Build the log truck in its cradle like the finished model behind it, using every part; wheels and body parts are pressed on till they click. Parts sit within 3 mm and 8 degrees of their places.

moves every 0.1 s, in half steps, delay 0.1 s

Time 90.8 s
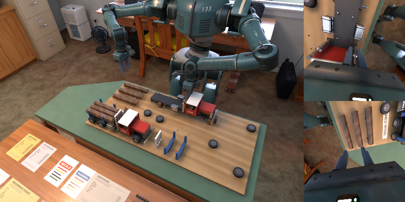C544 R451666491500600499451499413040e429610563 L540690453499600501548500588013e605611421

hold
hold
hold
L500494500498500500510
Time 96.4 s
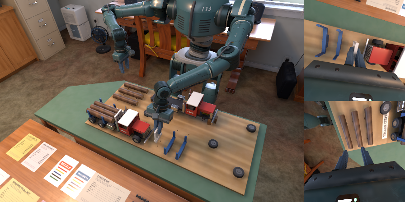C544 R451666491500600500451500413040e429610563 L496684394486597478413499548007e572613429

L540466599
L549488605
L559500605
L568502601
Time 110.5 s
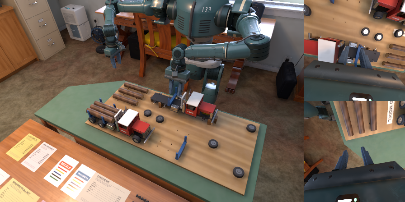C544 R437666504500600499451499413040e433606580 L519669437489598483412499548032e593600422

L510500369
L510502369
L510502371
L510506371
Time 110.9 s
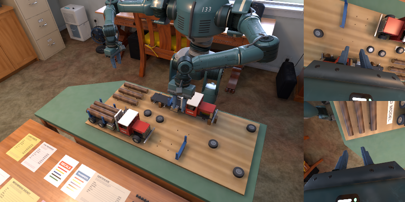C544 R437666505500600499451499413040e433606580 L521670409489598483412499548032e601601421

L510518377
L506552399
L504584425e468540505
L501586459e474538507
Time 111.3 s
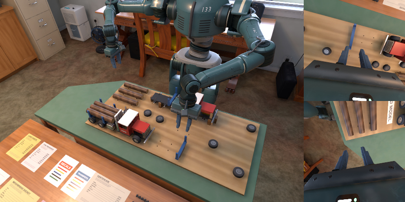C544 R437666504500600499451499413040e433606580 L523677386489598483412499548032e599605421

L499562485e485532505
L498536500e491522502
hold
L500502502
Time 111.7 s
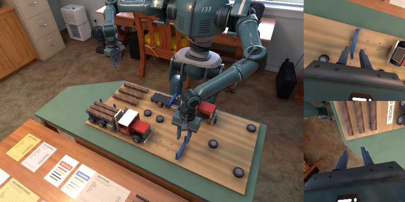C544 R437666504500600499451499413040e433606580 L524688382489598482412499548032e595612422

L500502502
hold
hold
L498510500
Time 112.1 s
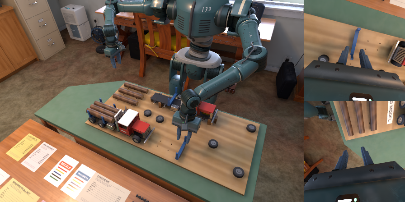C544 R437666504500600499451499413040e433606580 L524688382489598482412499548032e595612422

L497524497
L495544493
L494558490
L492566488
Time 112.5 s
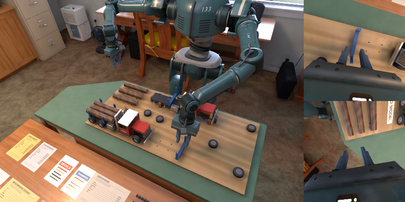C544 R437666505500600499451499413040e433606580 L523695381489598482412499548032e593615423

L492562488
L495544493500500500500
L497524495
L498508498
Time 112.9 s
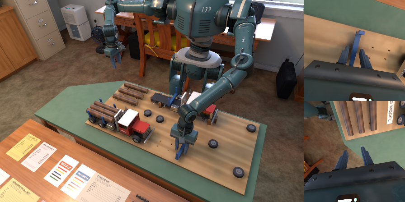C544 R437666504500600499451499413040e433606580 L522706379489598482412499548032e587623426

hold
L500500500
L500500500500500500468
hold
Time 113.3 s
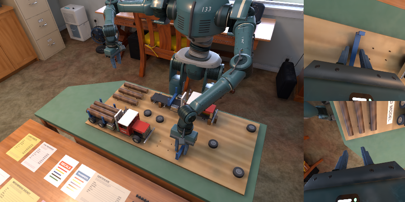C544 R437666504500600499451499413040e433606580 L522706379489598482412499548031e586623426

hold
hold
hold
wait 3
L500484500
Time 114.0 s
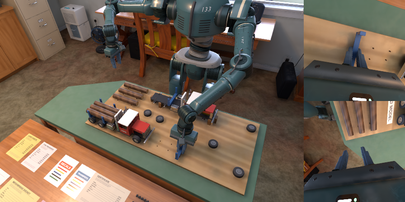C544 R437666504500600499451499413040e433606580 L522706379489598482412499548013e586623426

L497464503
L484438519502500500500
L469428540
L448438570504500499500
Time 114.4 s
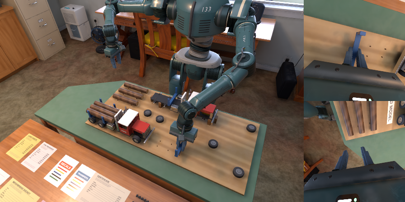C544 R437666504500600499451499413040e433606580 L520700381489598483412499548013e588619425

L436462595
L433482610504502499500
L438494613
L446500617502500498500
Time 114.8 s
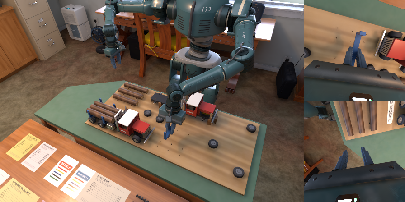C544 R437666505500600499451500413040e433606580 L508690399489598485413498549013e583614425

L451500622
L460500624e455494517
L468500626e459492518
L478500628500500500500e459496520
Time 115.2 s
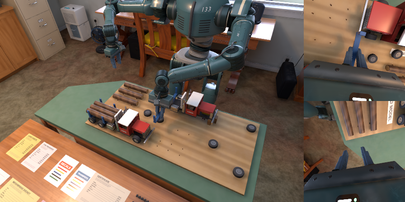C544 R437666504500600499451500413040e433606580 L498690424490599486413498549013e575613428

L488498630498500500500e458496522
L500500631496500501500
L506500624
L509504592498500502500
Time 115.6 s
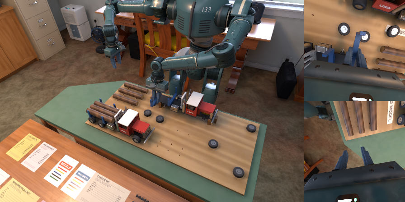C544 R437666504500600499451500413040e433606580 L495690451490598484413499549013e566612432

L508510555
L505510522
L501508506
hold
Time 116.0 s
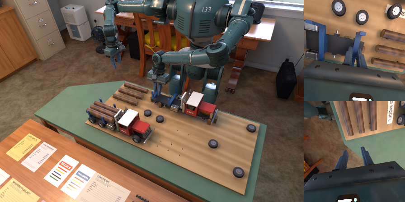C544 R437666504500600499451499413040e433606580 L497691465490598483413499549013e562613435

L500502500
hold
hold
hold
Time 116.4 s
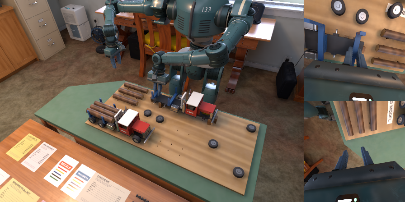C544 R437666504500600499451499413040e433606580 L497692465490598483413499549013e562614435

L500504498
L500506498
L502510500500498500500
L502510502
L500514502
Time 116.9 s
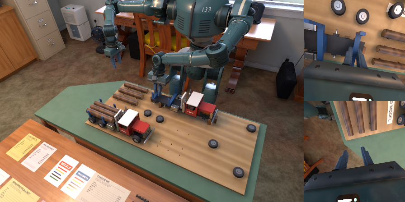C544 R437666504500600499451499413040e433606580 L497693465490598483412499548013e562614435

L500514500
L500510500
hold
hold
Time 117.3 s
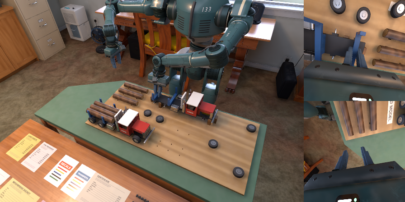C544 R437666505500600499451499413040e433606580 L497695465490598483412499548013e562616436

L500522500
L500534500
L500536500
hold
hold
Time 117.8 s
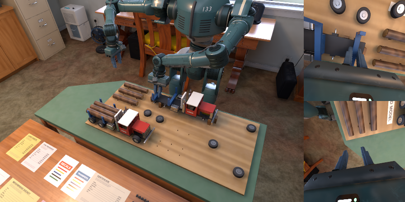C544 R438665505500600499451499413040e433606580 L497695465489598483412499548013e562616436

hold
L502514500
L502498500
L500494502
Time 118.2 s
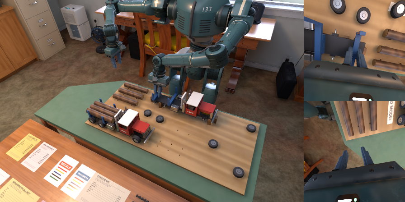C544 R438666505500600499451499413040e433606580 L497695465489598482412499548013e562616436

L500492502
hold
hold
L500496502500502498510
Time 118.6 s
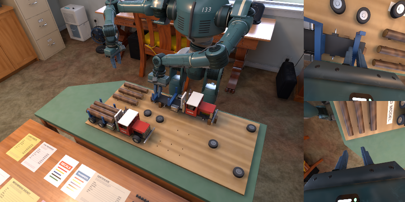C544 R437665504500600499451500413040e433606580 L497695465489598483412499548013e562616436

L500496502500500498507
L502496500
R500502500 L502500498500500500500
R497502503 L502498498
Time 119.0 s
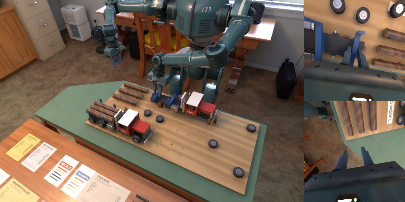C544 R437665505500600499451499413040e433606580 L497694465490598483412499548020e562616436

R484500517 L502484502
R466500535 L503466505
R449500554 L499440504495506503500
R438500566 L488424497489512506540
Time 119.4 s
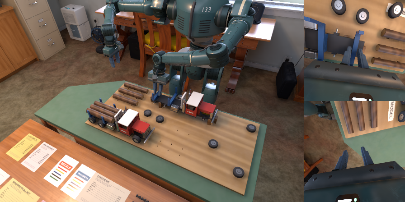C544 R434666508500600499451499413040e434605583 L497690465489598483412499548020e562614435

R434500569 L461424483483518511540e487444505
R434502569 L431438469481522512537
R442502561 L409462458479524514500
R452502551 L400486453480524516500
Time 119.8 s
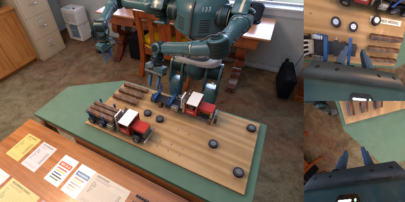C544 R420666522500600499451499413040e440601595 L490676462480595475419499558042e560603436

R471500529 L398500451480524518500
R490500510 L398508453482524518500
L405530457481524520500
L418556462483524521500
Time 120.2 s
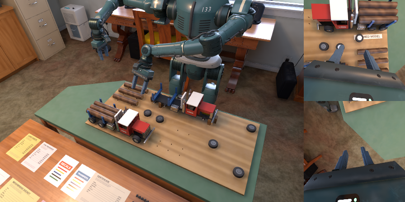C544 R414666529500600499451499413040e442600598 L468674452464587466430499572061e554605441

L442584473483524523500
L463600484485522523500
L483590494488518518500
L494566501493514513500
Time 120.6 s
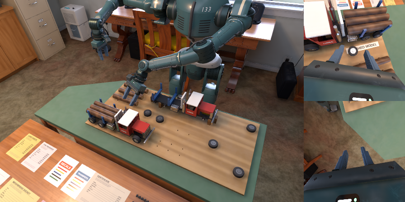C544 R414666529500600499451499413040e442600598 L455689446446576464443499582061e551617446

L500538502496508507500
L502518500
hold
hold
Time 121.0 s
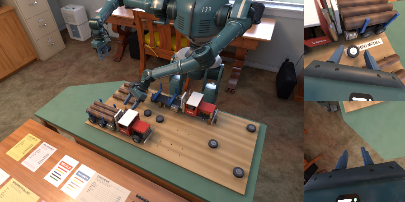C544 R414666529500600499451499413040e442600598 L454698446440571465448499586061e551624447

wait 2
L497510497
L495520497e491508512
L491526496
L491526496
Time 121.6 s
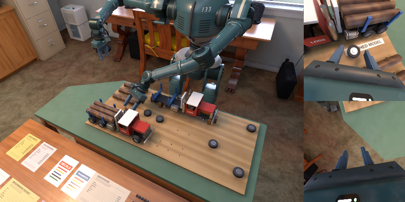C544 R414666529500600499451499413040e442600598 L454701446440572465448499586061e551625449

L493524496
L495516497
hold
hold
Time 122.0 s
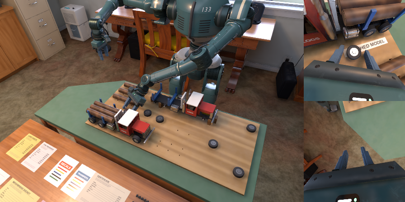C544 R414666529500600499451499413040e442600598 L452705445440572465448499586061e549628452

hold
L500500500500500500470
hold
hold
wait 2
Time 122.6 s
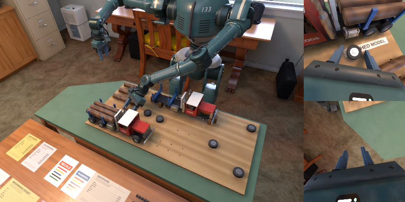C544 R414666529500600499451499413040e442600598 L452706445440572465448499586058e549628452

hold
hold
hold
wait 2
L500484500500502500500
